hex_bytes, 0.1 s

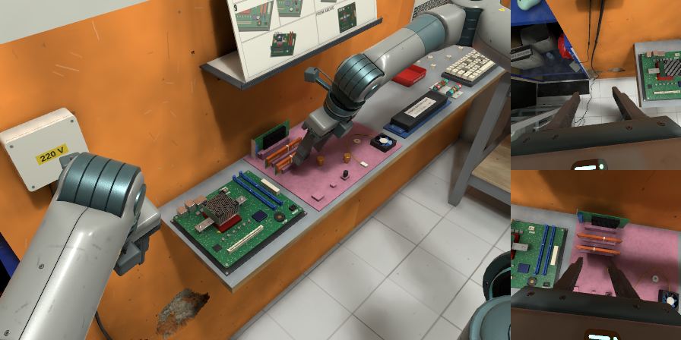R 113 614 753, -27 92 29, 73 0 68, 62. L -230 524 356, -27 93 26, 68 -1 74, 79. Base. Camera 1533, -2 66 75, 100 2 0

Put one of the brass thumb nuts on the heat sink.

7DC87B8448077C6801832800800800800800800625800800800
